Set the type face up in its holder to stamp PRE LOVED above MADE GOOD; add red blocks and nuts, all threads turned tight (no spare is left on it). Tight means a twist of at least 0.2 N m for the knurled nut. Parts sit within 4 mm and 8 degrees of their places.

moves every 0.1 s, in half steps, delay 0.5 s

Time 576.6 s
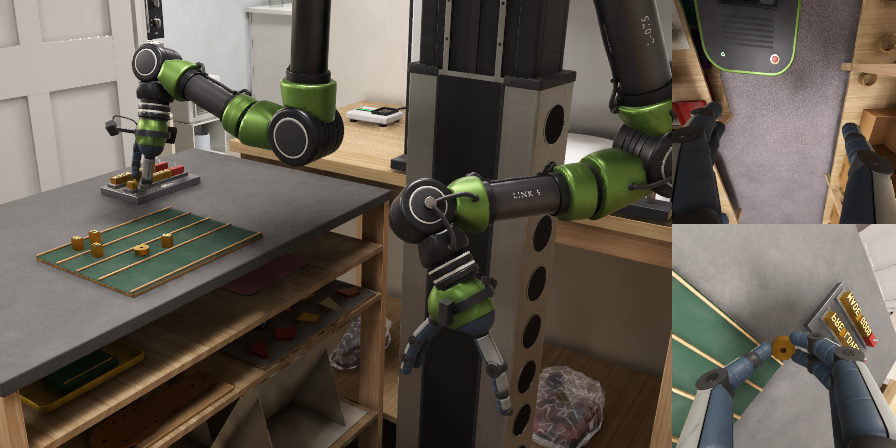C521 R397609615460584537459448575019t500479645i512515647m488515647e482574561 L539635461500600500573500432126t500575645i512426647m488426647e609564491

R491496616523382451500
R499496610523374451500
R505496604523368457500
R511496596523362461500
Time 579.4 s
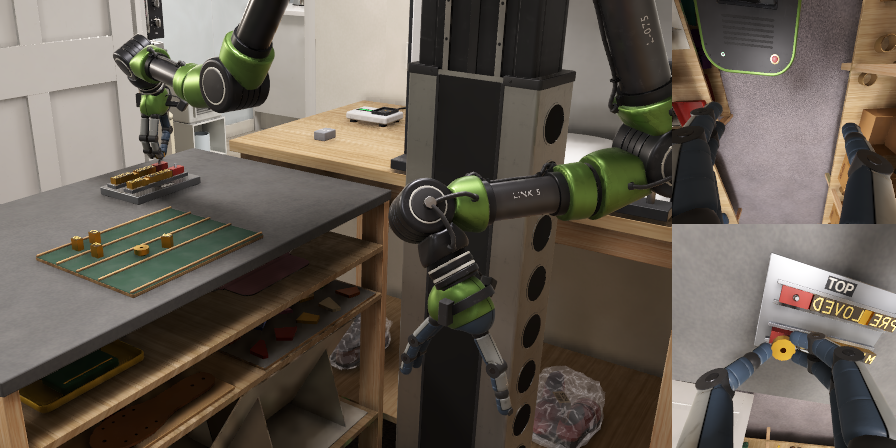C521 R395613669499600497475496403019t500479645i512515647m488514646e452559593 L539635461500600500573500432126t500575645i512426647m488426647e609564491

R500498498498500502500
R498500498
R500504498
R500508500
R502512500
R502512500
R502508498
R502504498
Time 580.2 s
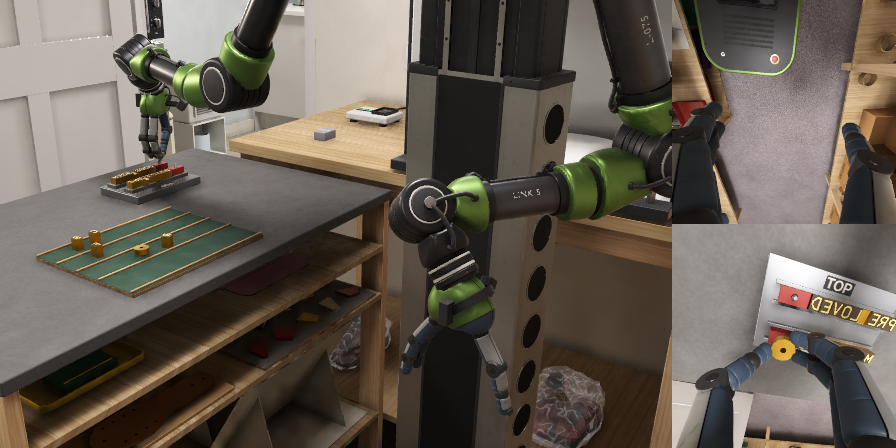C521 R394613669499600496475495403019t500479645i512515647m488514646e452559593 L539635461500600500573500432126t500575645i512426647m488426647e609564491

hold
hold
Rt500503499i500498499m500496498
R500500492502500500500t500501500i500499500m500499500
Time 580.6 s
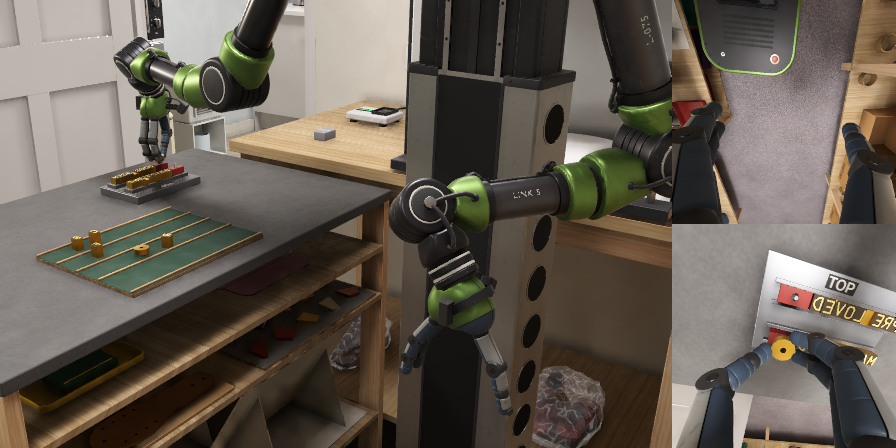C521 R395615669499600496475495403019t500479645i512515647m488514646e452559593 L539635461500600500573500432126t500575645i512426647m488426647e609564491

R498498488504500498500t500499500i500501500m500501500
R498498484506500498500t500498500i500503500m500503500
R498496482506500498500t500497500i500505500m500504500
R500496482506500498500t500496499i500510500m500509500
R504498482t500494499i500511500m500511500
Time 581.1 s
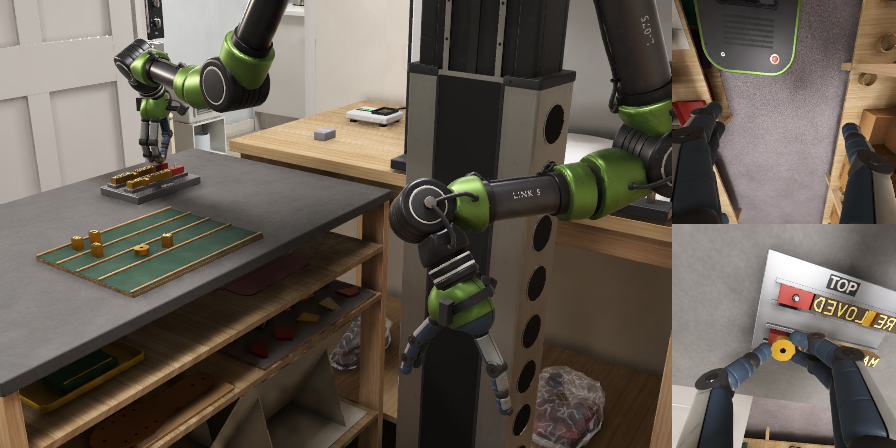C521 R395615669499600496475496403019t500478645i512515647m488514646e452559593 L539635461500600500573500432126t500575645i512426647m488426647e609564491

R508498484t500496499
R512498486m500506500
R512498486
R512498486
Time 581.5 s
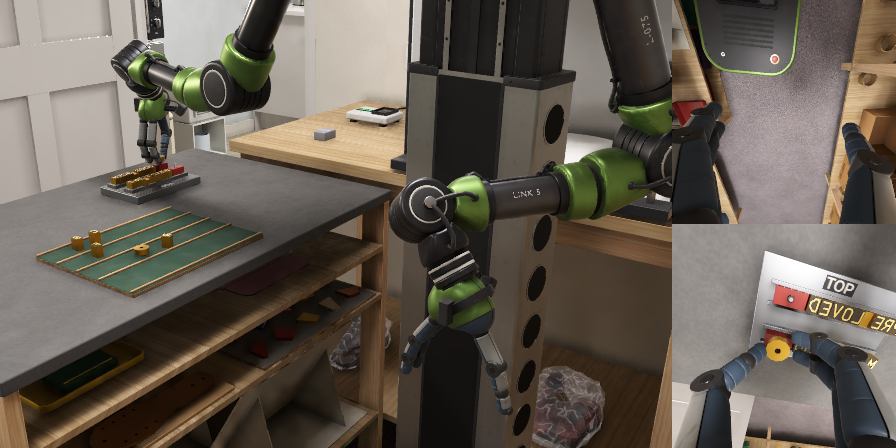C521 R394615667500600499475499403032t500470646i512519647m488518646e452560591 L539635462500600500573500432126t500575645i512426647m488426647e609564491

R510498486t500504499
R508498486
R504498484t500506500
R502498484t500506500
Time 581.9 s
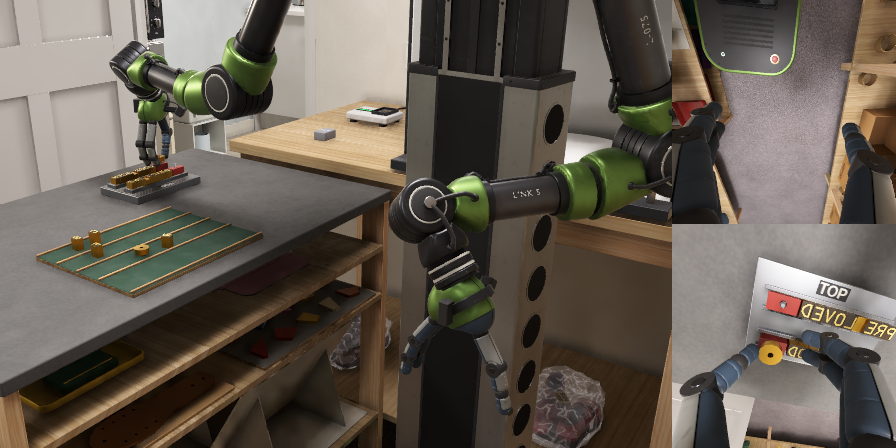C521 R396615665500600500475500403047t500464645i512528647m488528646e454562589 L539635462500600500573500432126t500575645i512426647m488426647e609564491

R500498482t500507500
R496498482t500508499
R492498482t500508499
R490498484t500508499
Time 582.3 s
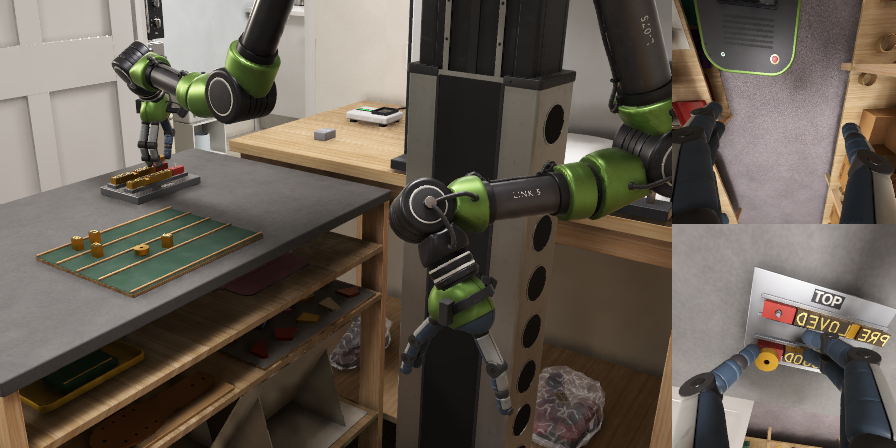C521 R397615663500600500475500403047t500464645i512528647m488528646e455563587 L539635462500600500573500432126t500575645i512426647m488426647e609564491

R486498486
R486498490
R484498490
R482498492t500501500
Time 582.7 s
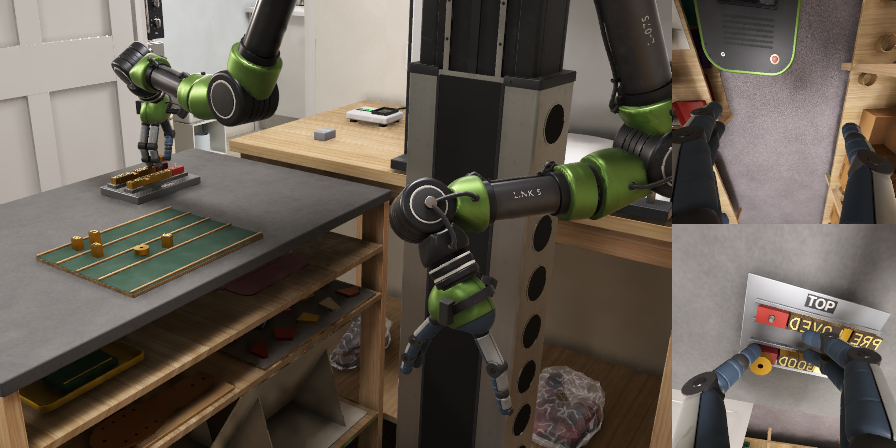C521 R397615660501600500474500403044t500466646i512528647m488528646e456564586 L539635462500600500573500432126t500575645i512426647m488426647e609564491

R482498494
R482498498t500497501
R484498500t500496501
R484498502t500495501
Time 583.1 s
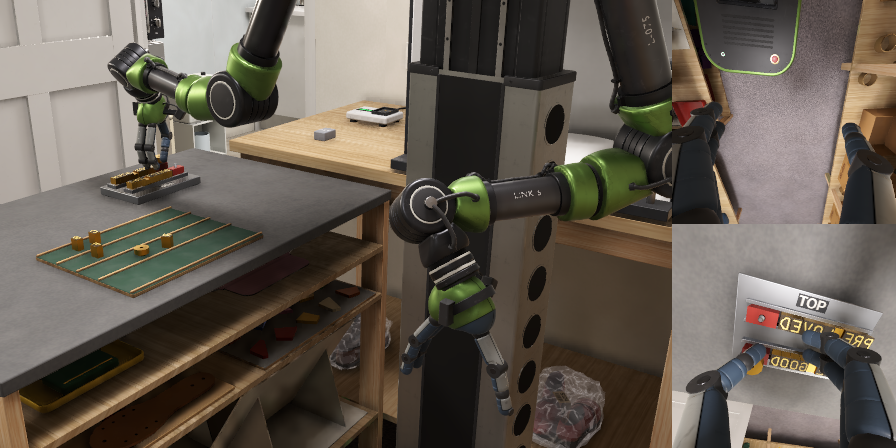C521 R396615658501600500474500403038t500473645i512528647m488528646e456564585 L539635461500600500573500432126t500575645i512426647m488426647e609564491

R486500506t500494501
R486500508t500493501
R488500510t500492501
R490500514t500491501
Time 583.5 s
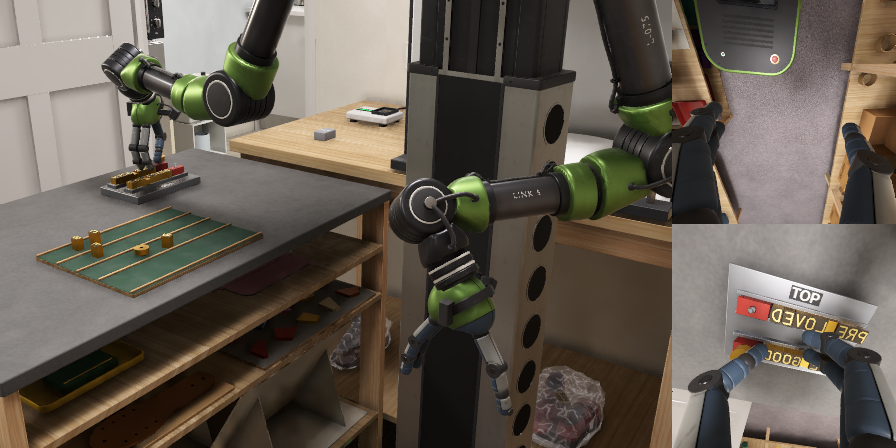C521 R393615657501600500475500403037t500474645i512528647m488528646e454563585 L539635461500600500573500432126t500575645i512426647m488426647e609564491

R492500516t500490501
R494500518
R499498520t500488501
R503498520t500488501
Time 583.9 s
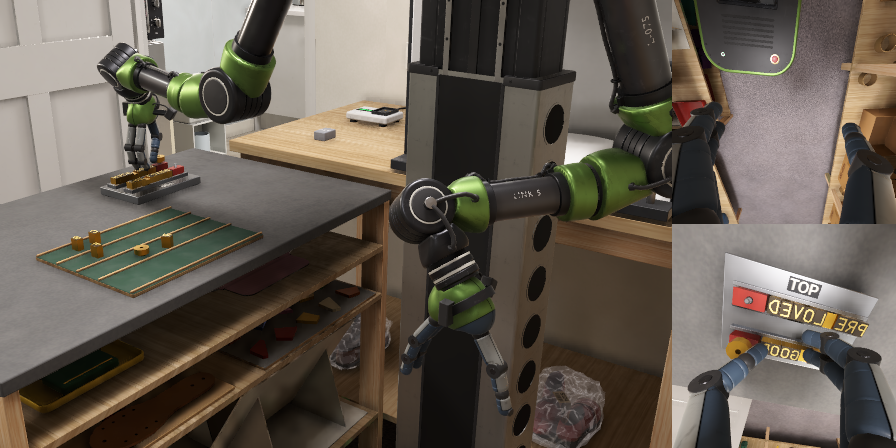C521 R390615658500600500475500403038t500473645i512528647m488528646e452562586 L539635461500600500573500432126t500575645i512426647m488426647e609564491

R507500522t500487501
R509500522t500487501
R513500520t500487501
R514498518t500490501
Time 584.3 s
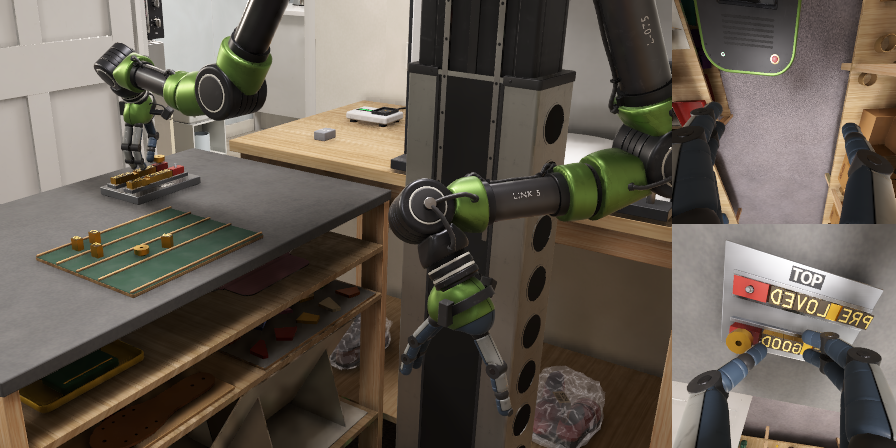C521 R388615659500600500475500403039t500472645i512528647m488528646e450561588 L539635461500600500573500432126t500575645i512426647m488426647e609564491

R516498516t500495501
R514498512t500500501
R512498508t500505500
R512498506t500510499
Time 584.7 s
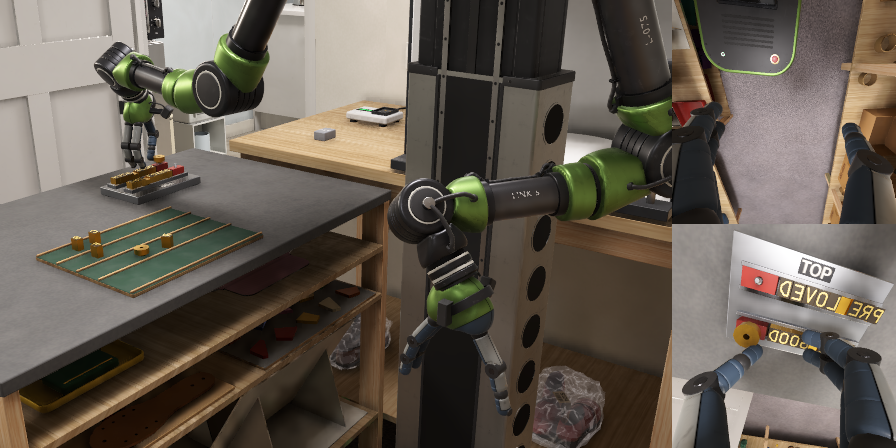C521 R388615663500600500476500403048t500463645i512528647m488528646e450560589 L539635461500600500573500432126t500575645i512426647m488426647e609564491

R514498506t500511499
R516498504t500510499
R518498500t500510499
R520498495t500510499
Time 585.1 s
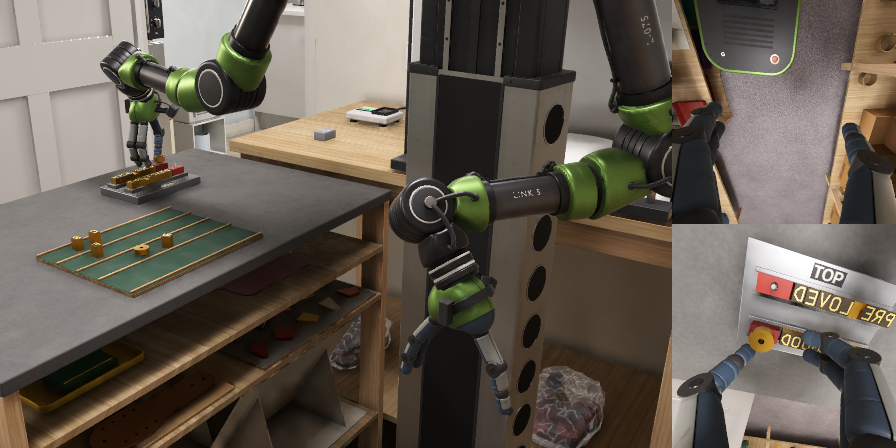C521 R390615665500600500475500403051t500460647i512528647m488528646e450560590 L539635462500600500573500432126t500575645i512426647m488426647e609564491

R520498491
R518498488t500510498
R516498486t500510498
R512498486t500511497
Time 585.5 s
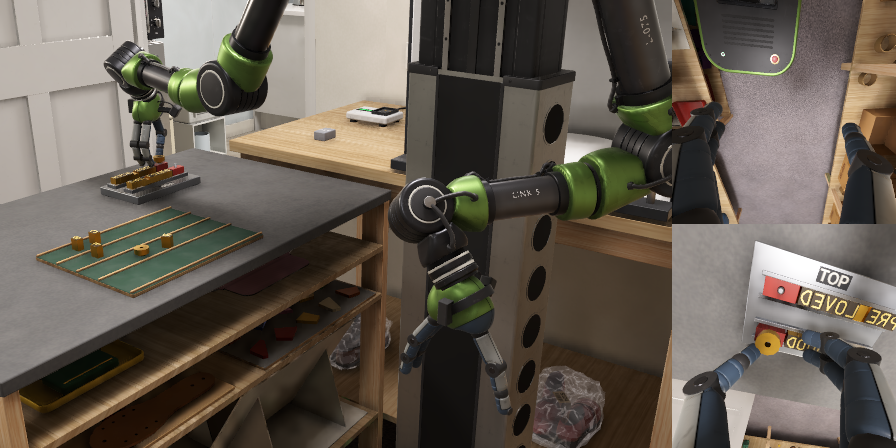C521 R392615666500600500475500403044t500467646i512528647m488528646e452560590 L539635462500600500573500432126t500575645i512426647m488426647e609564491

R510500484t500512497
R508500482
R505500480t500512497
R501498480
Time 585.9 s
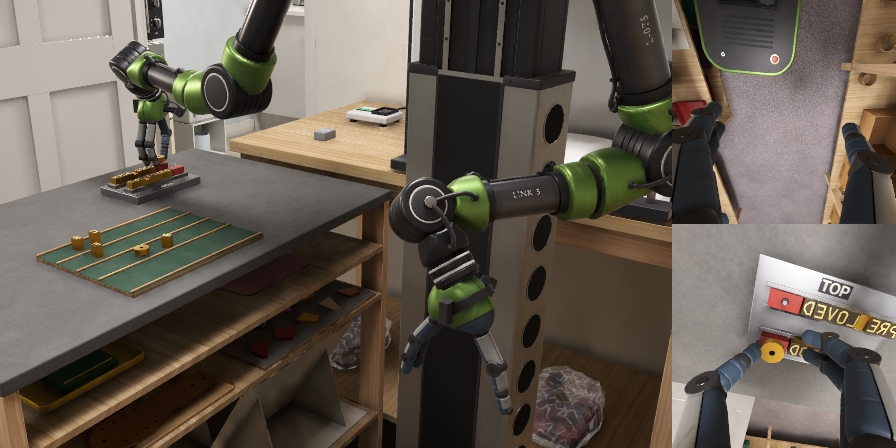C521 R395615666500600500475500403044t500467646i512528647m488528646e454562589 L539635462500600500573500432126t500575645i512426647m488426647e609564491

R497498480t500511498
R493498480
R490498482t500507499
R490498484t500501500
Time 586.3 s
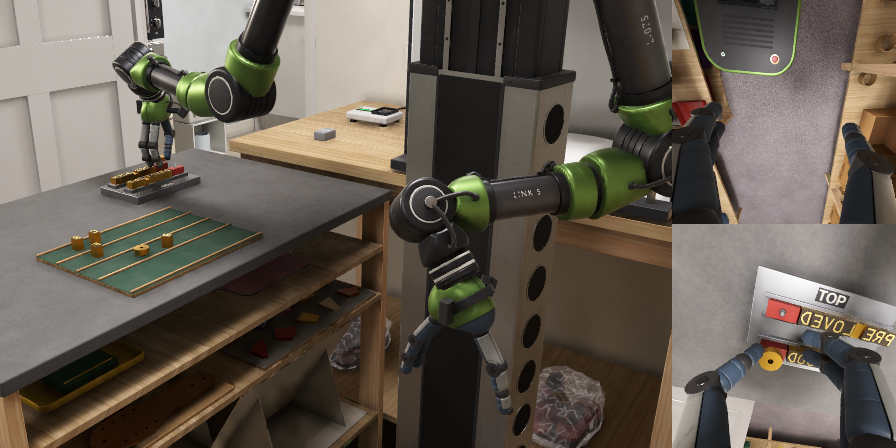C521 R397615663500600500474500403040t500471645i512528647m488528646e455563587 L539635462500600500573500432126t500575645i512426647m488426647e609564491

R492498486t500499500
R490498486t500497501
R490498488t500496501
R488498490t500495501
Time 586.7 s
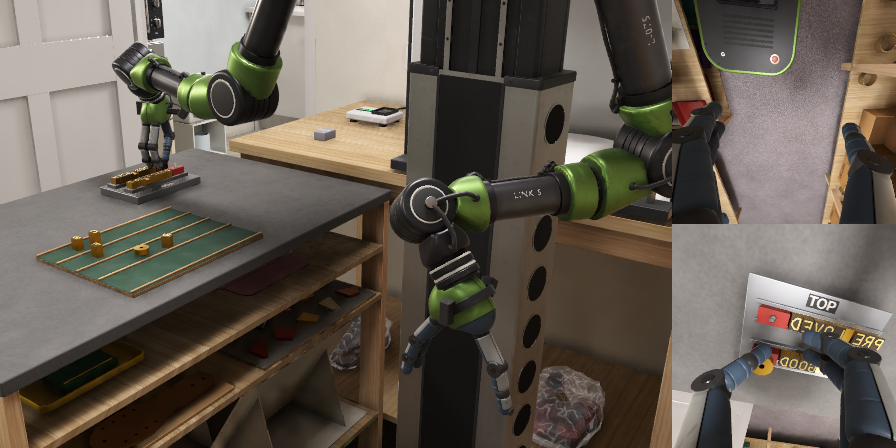C521 R397615661500600500475500403032t500479644i512528647m488528646e456564586 L539635461500600500573500432126t500575645i512426647m488426647e609564491

R486498492t500495501
R484500494t500495501
R484500496t500495501
R484500498t500495501
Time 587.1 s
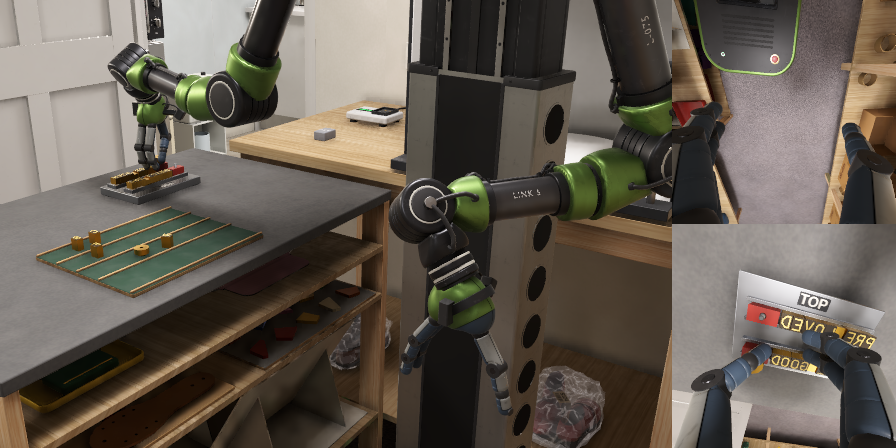C521 R395615659500600500475500403035t500476644i512528647m488528646e456564585 L539635461500600500573500432126t500575645i512426647m488426647e609564491

R486500502t500495501
R486500506t500495501
R486500508t500494501
R488500510
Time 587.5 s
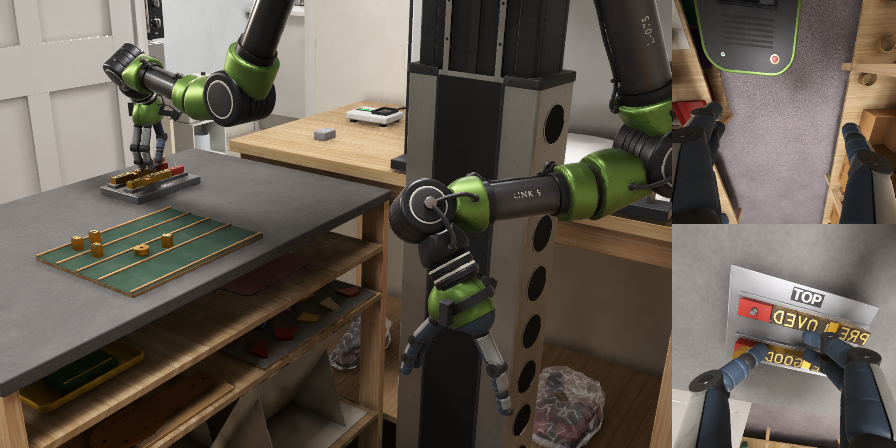C521 R393615657500600500475500403037t500474645i512528647m488528646e454563585 L539635461500600500573500432126t500575645i512426647m488426647e609564491

R490500514
R494500516t500493501
R496500516
R498500518t500491501
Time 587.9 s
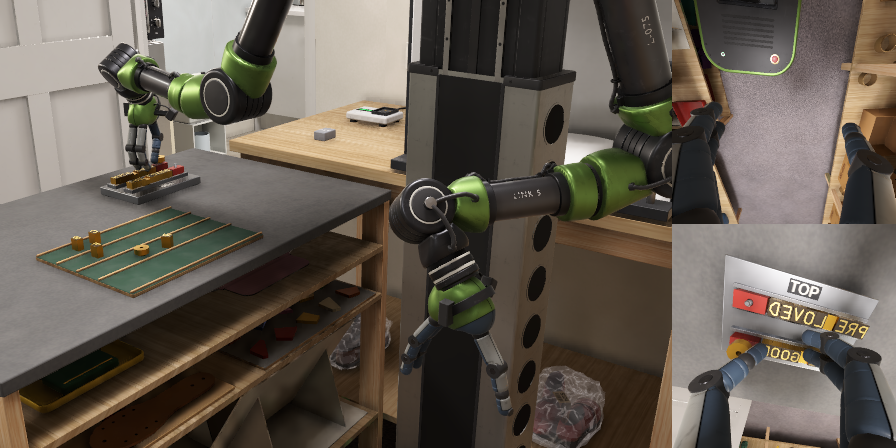C521 R391615657500600500475500403038t500473645i512528647m488528646e453562586 L539635461500600500573500432126t500575645i512426647m488426647e609564491

R502500518
R505500520t500490501
R509500520t500490502
R511500520t500489502
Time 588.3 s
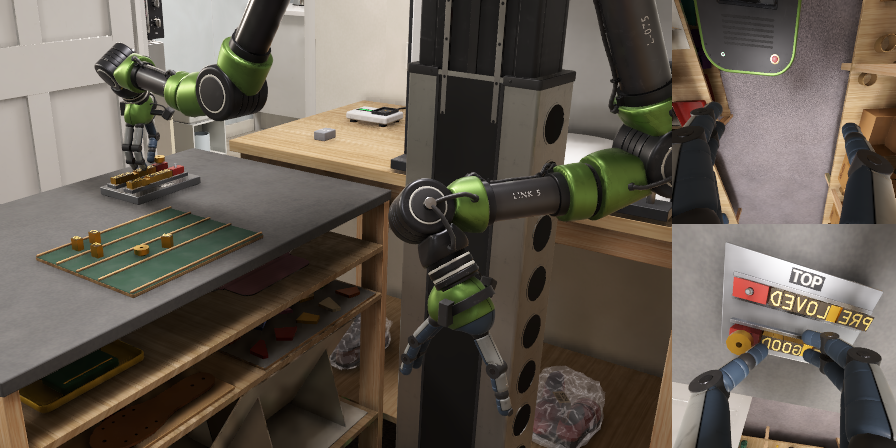C521 R389615659500600500475500403037t500474645i512528647m488528646e451561587 L539635461500600500573500432126t500575645i512426647m488426647e609564491

R514500518
R516500516
R518500512t500496500
R518498508t500500499
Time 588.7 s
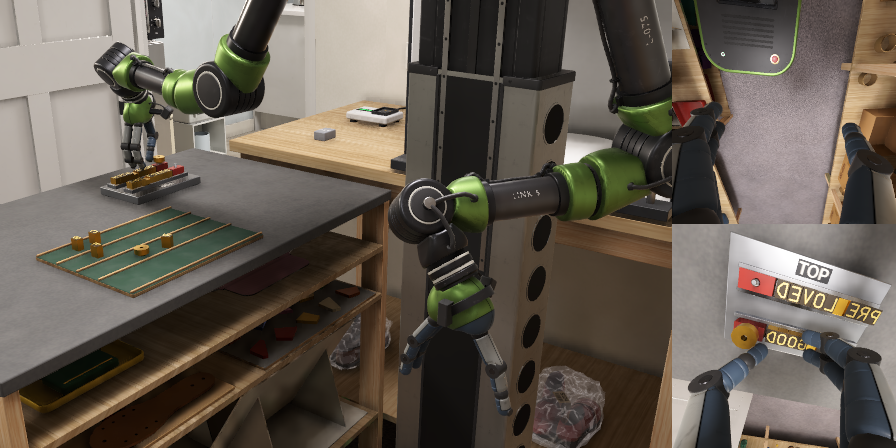C521 R388615662500600500475500403039t500472645i512528647m488528646e450560589 L539635461500600500573500432126t500575645i512426647m488426647e609564491

R516498506t500503499
R516498504t500505499
R516498502t500506500
R518500500t500506500
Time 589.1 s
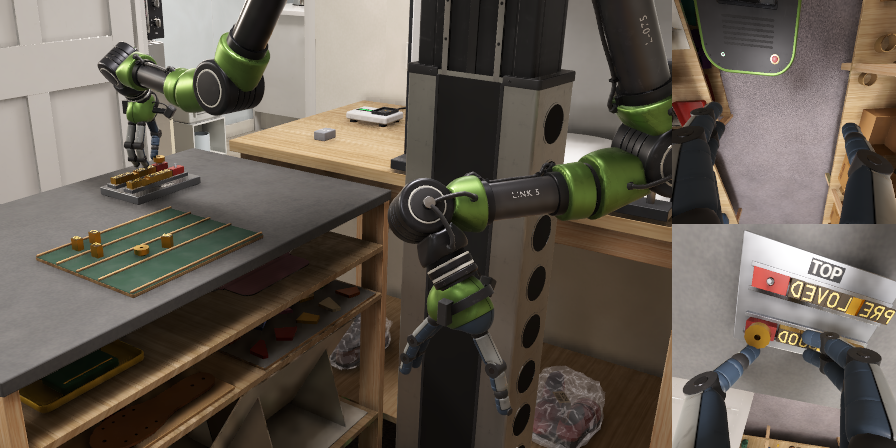C521 R389615665500600500475500403048t500463647i512528647m488528646e450559590 L539635462500600500573500432126t500575645i512426647m488426647e609564491

R518500496t500507499
R518500494t500508499
R518498490t500508499
R516498488t500509499
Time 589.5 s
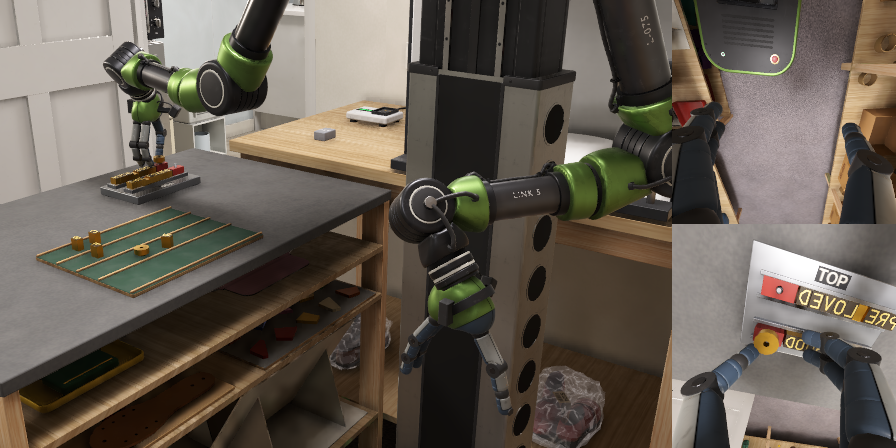C521 R392615666500600500475500403046t500465646i512528647m488528646e451560590 L539635462500600500573500432126t500575645i512426647m488426647e609564491

R514500486t500510498
R510500484t500510498
R510500484t500511498
R506500482t500511498
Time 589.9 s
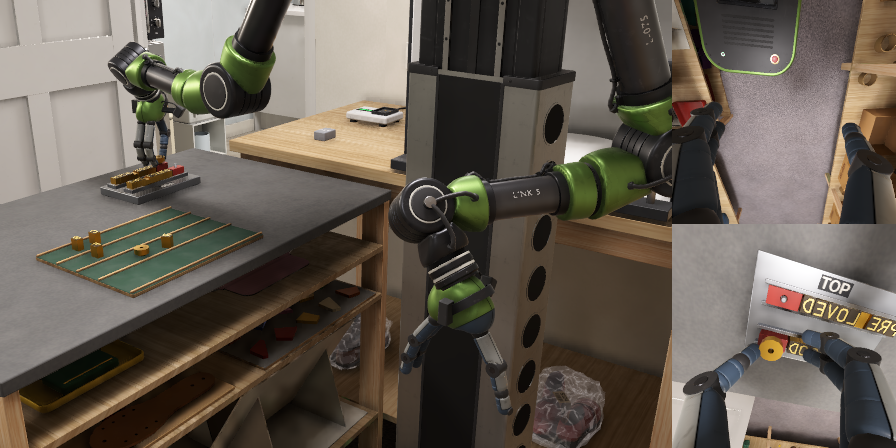C521 R394615666500600500475500403045t500466646i512528647m488528646e453561589 L539635462500600500573500432126t500575645i512426647m488426647e609564491

R501498480t500511498
R497498480t500510498
R493498480
R490498482
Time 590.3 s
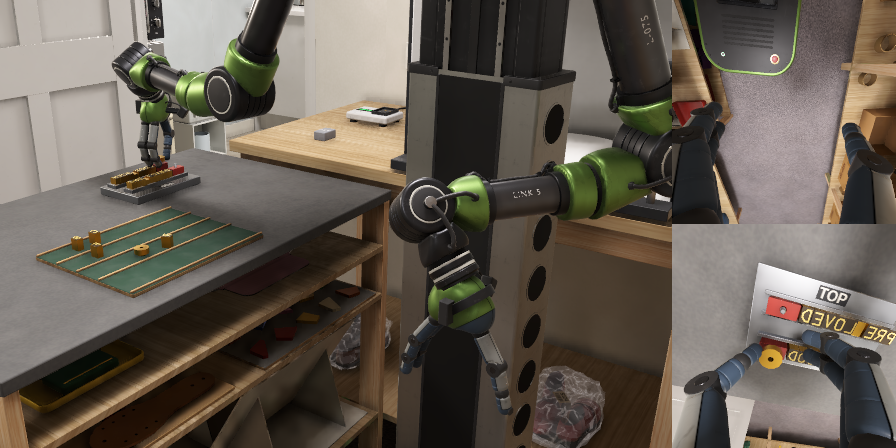C521 R397615664500600500475500403043t500468646i512528647m488528646e455563588 L539635462500600500573500432126t500575645i512426647m488426647e609564491

R488498482
R490498484t500501500
R490498486t500499500
R488498490t500497501
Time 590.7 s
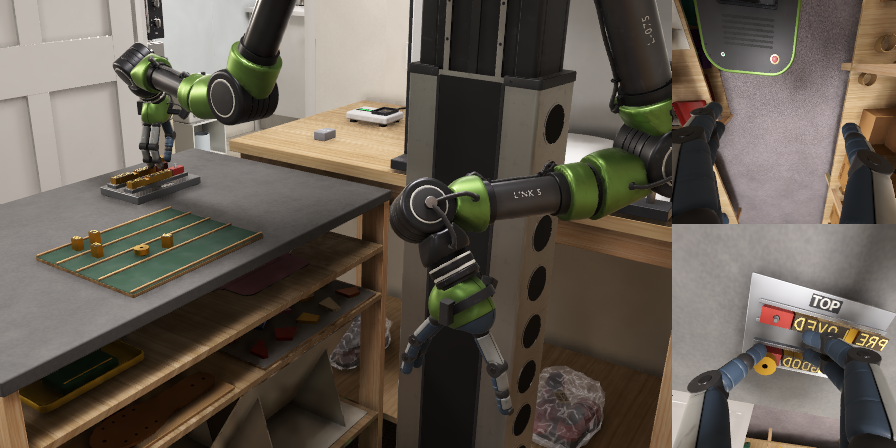C521 R398616662501600500474500403037t500474645i512528647m488528646e456564586 L539635462500600500573500432126t500575645i512426647m488426647e609564491

R490500490t500496501
R488500492t500495501
R486500494t500494501
R484500498t500494501
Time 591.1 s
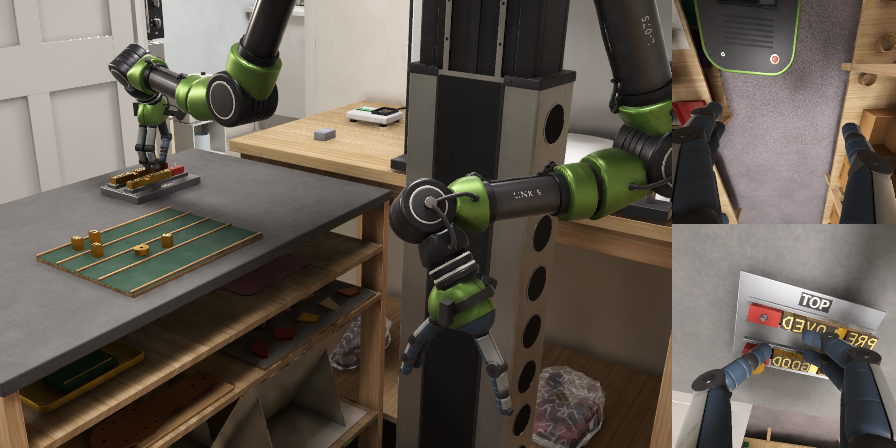C521 R396615659500600500475500403033t500478644i512528647m488528646e456564585 L539635461500600500573500432126t500575645i512426647m488426647e609564491

R484498500
R486500504t500494501
R486500506t500494501
R488500508t500493501
